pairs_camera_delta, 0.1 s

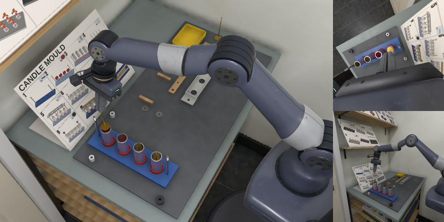R -200 -12 1124, -17 71 69, -78 -52 34, 2. Base. Camera 1166, 1 -56 -83

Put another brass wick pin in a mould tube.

position x=+0 y=+2 z=+4 grip=-2 | base forward=+0 left=+0 turn_left=+0.0
